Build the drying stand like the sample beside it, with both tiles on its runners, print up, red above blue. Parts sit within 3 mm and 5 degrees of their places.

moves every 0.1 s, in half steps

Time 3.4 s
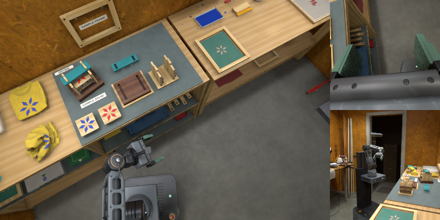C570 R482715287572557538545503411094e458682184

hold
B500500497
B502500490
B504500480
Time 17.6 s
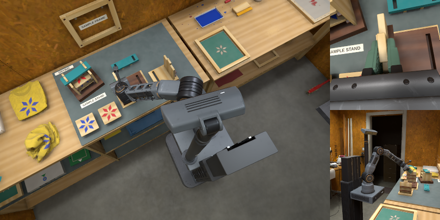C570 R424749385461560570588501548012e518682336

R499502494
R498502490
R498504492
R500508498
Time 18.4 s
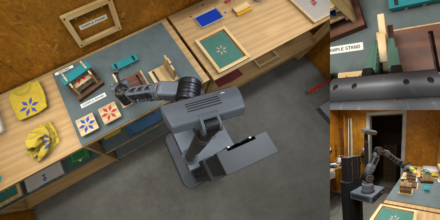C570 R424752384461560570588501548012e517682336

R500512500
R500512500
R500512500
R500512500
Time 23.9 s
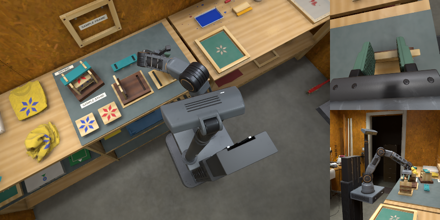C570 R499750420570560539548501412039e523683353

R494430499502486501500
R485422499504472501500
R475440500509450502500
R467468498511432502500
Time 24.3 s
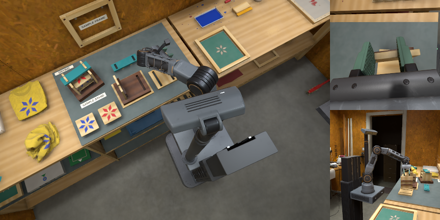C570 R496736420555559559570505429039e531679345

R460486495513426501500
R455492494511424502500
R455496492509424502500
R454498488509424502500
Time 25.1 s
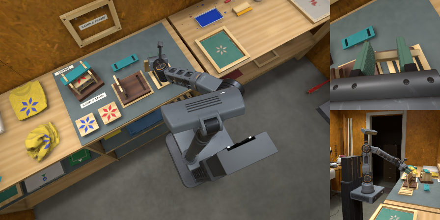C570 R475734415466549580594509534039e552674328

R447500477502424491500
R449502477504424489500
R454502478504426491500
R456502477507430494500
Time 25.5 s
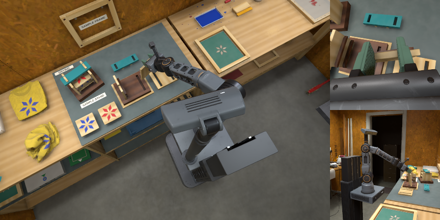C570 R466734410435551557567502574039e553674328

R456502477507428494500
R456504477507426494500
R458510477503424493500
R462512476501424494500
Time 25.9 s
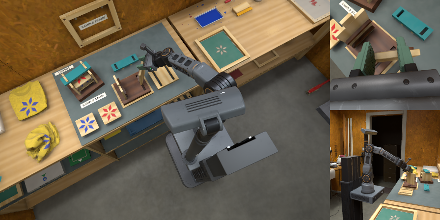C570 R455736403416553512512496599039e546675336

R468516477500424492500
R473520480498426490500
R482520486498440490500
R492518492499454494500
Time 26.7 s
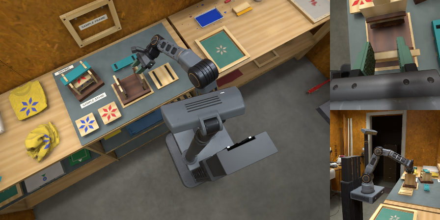C570 R450742399430560462452500587039e532681355

hold
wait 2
R498500499
R493502496
R492504494
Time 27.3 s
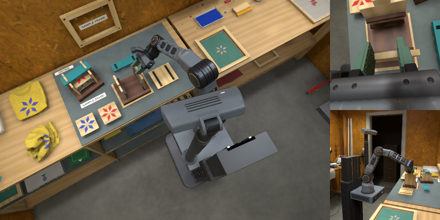C570 R449742398430560462452499588039e532681355

R495506497
R500506498
R500508500
R500510500
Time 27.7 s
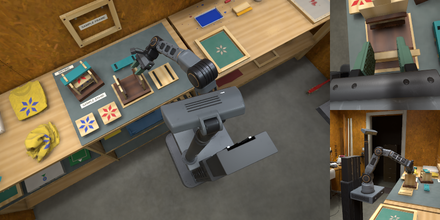C570 R449744398430560462452499588039e532681355

R500512500
R500512500
R500510500
R500510500
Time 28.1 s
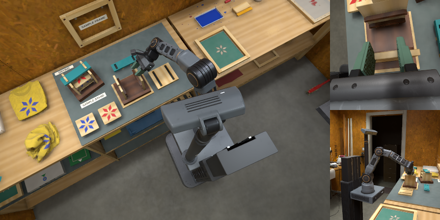C570 R448746398430560462452499588039e531682356

R500510500
R500512500
hold
hold
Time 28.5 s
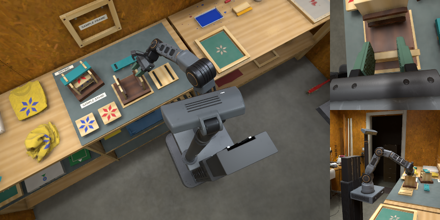C570 R448749398430560462452499588039e530682357

R502500500
hold
R500500500500500500515
hold
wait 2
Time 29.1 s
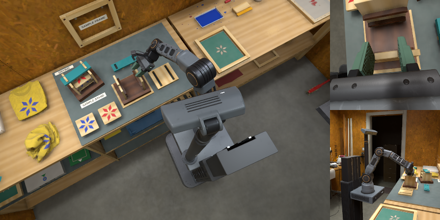C570 R448749398430560462452500588047e530682357

hold
hold
R500500500500500500504
R500484500
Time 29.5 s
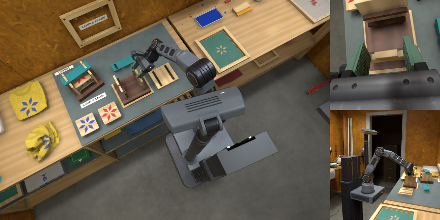C570 R448749398430560462452499588058e530682357

R500462502500500500520
R491446523
R479444550502502501500
R469468577503502503500
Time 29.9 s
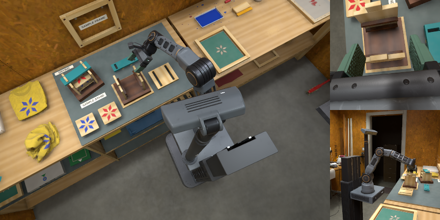C570 R445738405429560463452498588078e530683358

R462496591503502505500
R459518598506504507500
R459530596506502507500
R463544589503502505500
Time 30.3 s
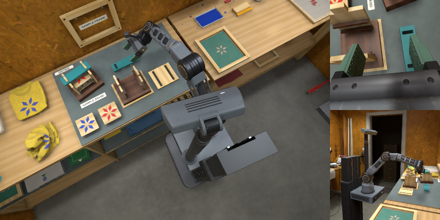C570 R437741425426558465453493588078e522694372

R464558584503502503500
R469572571500500502500
R475584559
R483590543496500499500
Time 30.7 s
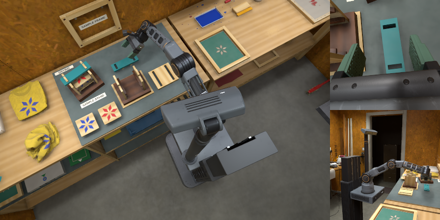C570 R430757439426558465453493588078e515712386

R490588527493498497500
R495572514493498497500
R497552507493500497500
R500528500
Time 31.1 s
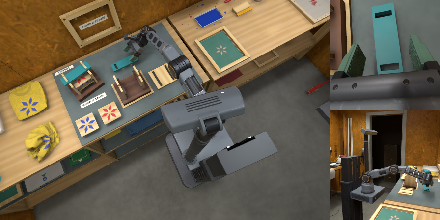C570 R429771442428557461452499588078e512726392

R500516500
R500508500
R500504500
hold
hold
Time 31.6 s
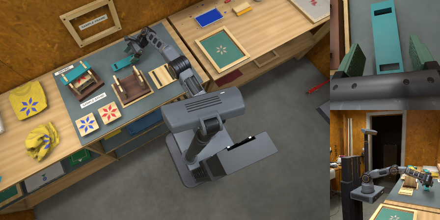C570 R429772442428557461452499588078e511727392

hold
hold
R493516497498500500500
R488534493
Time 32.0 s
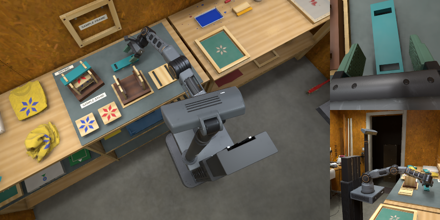C570 R429773441428557461452499588078e511728392

R486540493
R488532493500500500464
R491522496
R493514497
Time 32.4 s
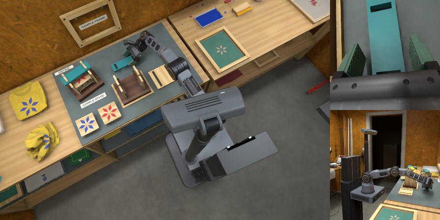C570 R427780440428557461452500588078e509731392

R498508499
hold
hold
hold
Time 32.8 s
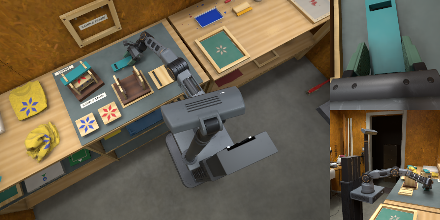C570 R426782440428557461452500588056e509732392

hold
hold
R501478498
R504452493
R507424488
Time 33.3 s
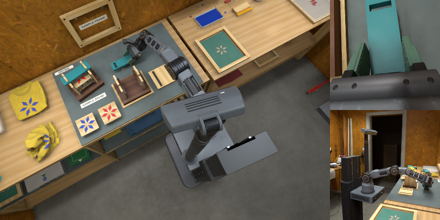C570 R427775439428557461452500588055e510728392

R509406484
R510396481
R513394474
R516402461
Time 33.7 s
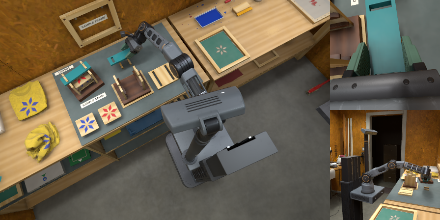C570 R429753434428557461452500588055e513714386

R518412444
R522430425
R527448412
R528470401
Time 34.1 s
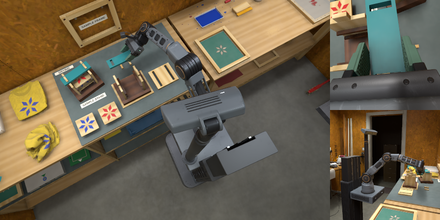C570 R434740417427557461453499588055e519696373

R527486397
R526500401
R522506411
R518512434
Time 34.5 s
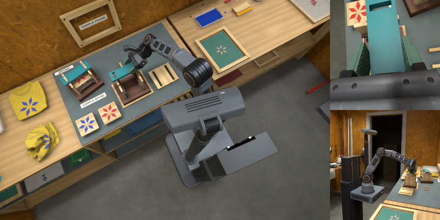C570 R439740399427557461453500588055e527684358

R511516460
R506518482
R503512493
R500506498
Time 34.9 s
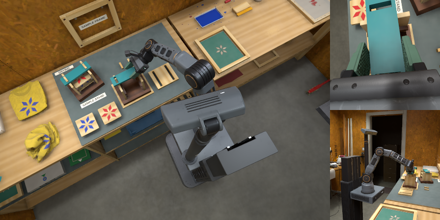C570 R441743394428557461452500588055e529682355

hold
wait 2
R500502500
hold
R500504500
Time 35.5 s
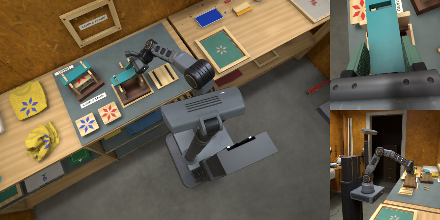C570 R441744394428557461452500588055e529682355

R500506502
R500510502
R502510500
R502510500
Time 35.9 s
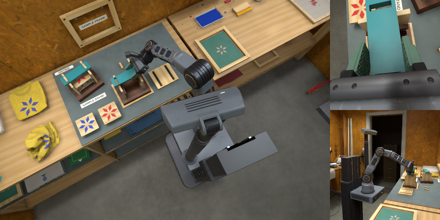C570 R441745394428557461452500588055e528682356

R500512500
R500512500
R500512500
R500512500
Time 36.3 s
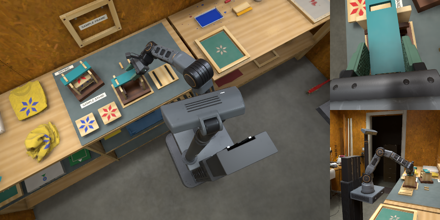C570 R441748394428557461452500588055e528683357

R500512500
R500510500
hold
hold
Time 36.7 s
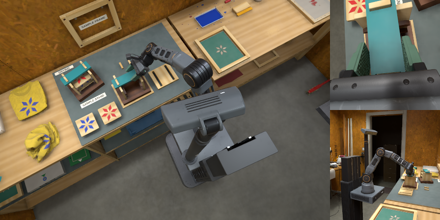C570 R441750394428557461452500588055e527683357

R500500500500500500515
hold
hold
hold
R500500500500500500508
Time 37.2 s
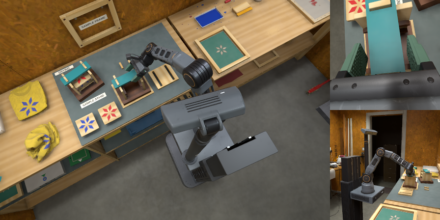C570 R441750394428557461452500588070e527683357

R500486500
R500464500500500500460
R497442486504502501460
R490430467513506503460
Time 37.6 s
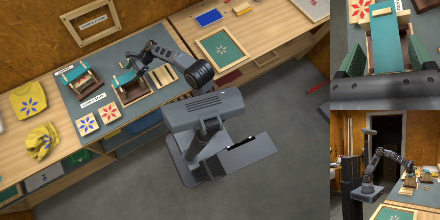C570 R441745393428557461452500588076e529682354

R478444441524508507500
R469480419535510510460
R462510406542510511460
R459524405543510508500
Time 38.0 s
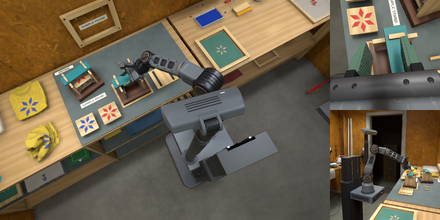C570 R434737377422559481460475588046e537676340

R456530410544508504500
R455536414546504502500
R454540416545504500500
R452542419545504498500
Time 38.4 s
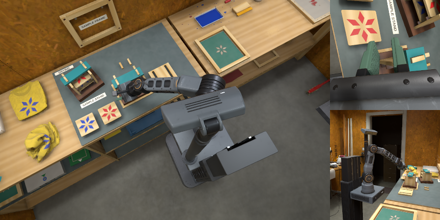C570 R426744360420560501464450579024e537676334

R449544422547504499500
R447544422549506501500
R443546425551508500500
R444546429553510500500
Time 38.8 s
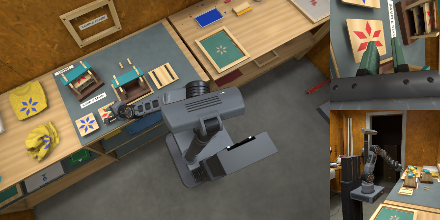C570 R414754341421554529467423555024e523679329

R443550431553514500500
R441550434554516502500
R442548437552520504500
R446546443549524507500
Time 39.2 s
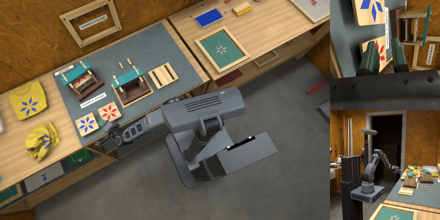C570 R402765326426537556472407524024e502693316

R452542452542526511500
R454538459534528515500
R460534468526528516500
R465530475519526518500
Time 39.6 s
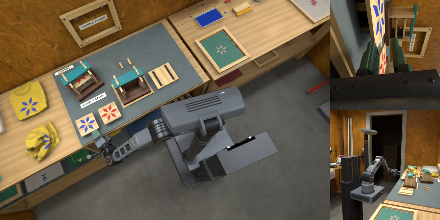C570 R392774317438514577483401504024e486717304

R471522482511522520500
R476518487506520519500
R481514490504516516500
R488508494501510512500
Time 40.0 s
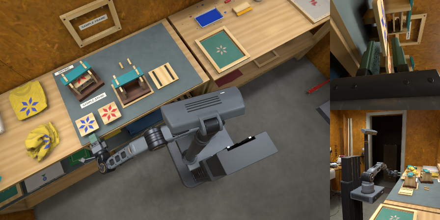C570 R387778314449502586495400500024e480737300

R493502497500504508500
hold
R500500500500500502500
hold
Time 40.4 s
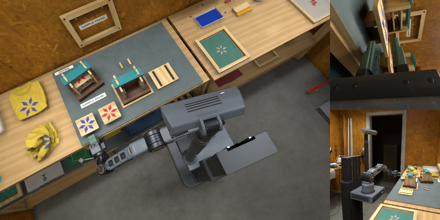C570 R386778313452500587500400500024e479741300

hold
R494502510
R484502526
R480504538500500502500
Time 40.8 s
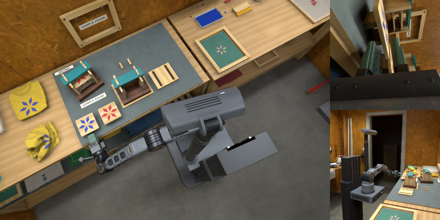C570 R385779315452500587500400500024e479742301

R480504538500500502476
R486502526
R490502519
hold
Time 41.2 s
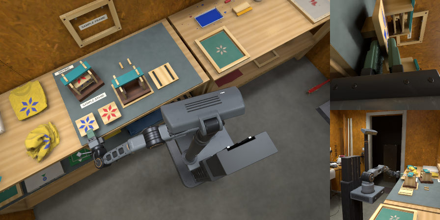C570 R381780322452499588501400500009e477744304

R499500502
hold
hold
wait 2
R505480497
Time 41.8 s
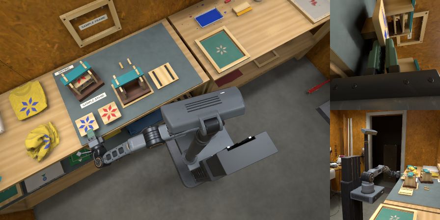C570 R381780322452499588501400500007e477744304

R513462493
R534454488
R556462487
R571472498
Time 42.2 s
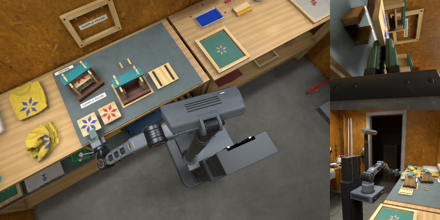C570 R390771319451499587501400500007e480730303

R577482513
R581490528
R583496540
R589500549
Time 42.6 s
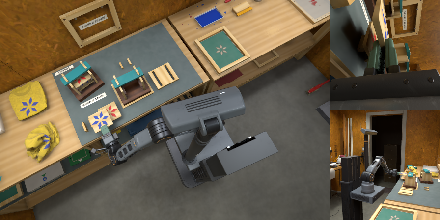C570 R407769326451499587501400500007e487714305

R592500552
R594500552
R595502554
R593502554
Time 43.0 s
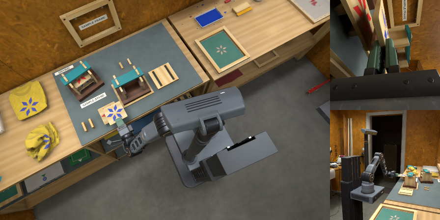C570 R424769336451499587501400499007e495702310

R593500554498502500500
R594500552
R594502552
R588502549
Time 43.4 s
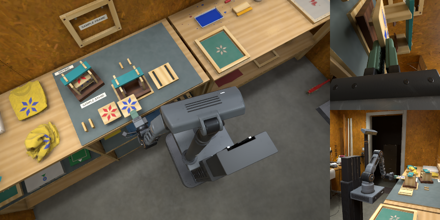C570 R444770347451500587502400500007e502693315

R578500543
R559500533
R538500522
R522500513
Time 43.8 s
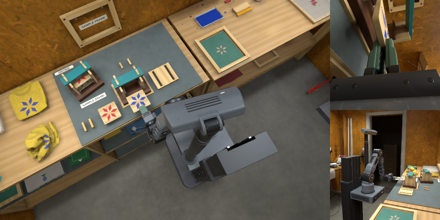C570 R456770354451499587502400500007e506690318

R514500509
hold
R502500501
hold
hold
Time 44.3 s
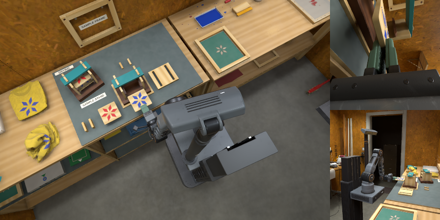C570 R458770355451499587502400500007e506689318

R491502514
R481504533
R473504550
R468502557
